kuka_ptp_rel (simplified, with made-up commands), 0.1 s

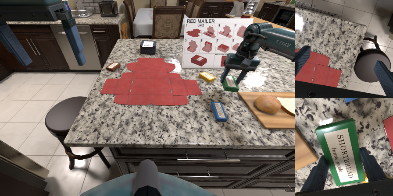R joints 99 42 -104 55 -81 86 -154, 595 -385 1007, 3 -1 -100, 26 97 0, 53. L joints 118 47 -77 106 -60 115 -112, 364 202 1228, 0 0 -100, 0 100 0, 110. Torso joints 415. Base. Head 0 43. Camera 112 0 1348, 73 0 -68, 0 -100 0

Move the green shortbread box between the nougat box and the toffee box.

R: PTP_REL {A1 -1.48, A2 -0.25, A3 0.02, A4 -0.97, A5 -0.13, A6 -1.30, A7 -0.68}
R: GRIP(43.3)
